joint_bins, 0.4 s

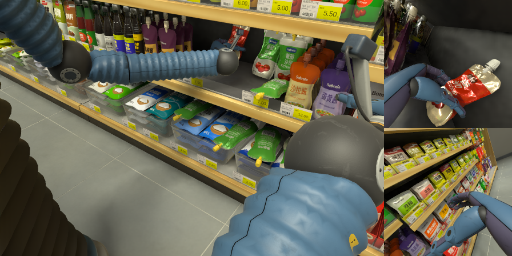R joints 30 24 -35 106 3 -32 110, 798 -17 657, 45 86 -26, 89 -46 0, 116, tips 15 -27 139, 23 111 142, 6 111 142, -11 111 137. L joints 28 21 3 65 115 69 -8, 776 761 479, 70 67 -22, 68 -73 -7, 44, tips 14 2 143, 22 -59 141, 6 -54 142, -10 -62 138. Torso joints 209. Camera 468 -317 866, 10 81 -58, 99 -13 -2

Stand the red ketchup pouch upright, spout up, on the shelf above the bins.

128 128 128 128 128 128 128 255 128 128 128 128 128 128 128 128 128 128 128 128 132 129 128 121 127 126 131 63 128 128 128 128 128 128 128 128 128 128 128 128 128
